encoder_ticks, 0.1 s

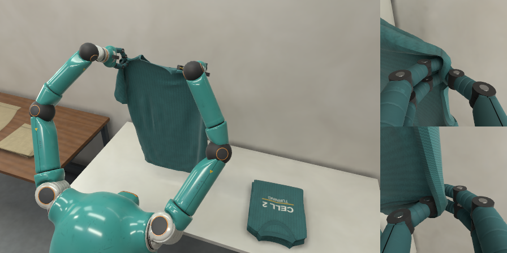R joints 131 56 -47 65 70 -93 35, 562 -189 743, 88 12 -46, 47 -4 88, 0, tips 0 -8 146, 12 4 148, -12 4 147. L joints 147 59 -82 62 -87 77 36, 570 174 743, 87 -13 -47, 48 3 88, 0, tips 0 4 147, 12 -7 147, -12 -6 148. Torso joints 479. Base. Camera -549 -499 1319, 76 24 -60, 32 -95 2
3539,2682,1511,2788,2843,989,2448,0,0,-8,146,12,4,148,-12,4,147,3724,2724,1112,2757,1062,2926,2461,0,0,4,147,12,-7,147,-12,-6,148,479,0,0,2048

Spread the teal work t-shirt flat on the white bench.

3539,2682,1511,2789,2843,989,2448,0,0,9,138,12,-12,140,-12,-8,141,3724,2724,1112,2758,1062,2926,2461,0,0,-14,137,12,7,141,-12,10,141,479,0,0,2048
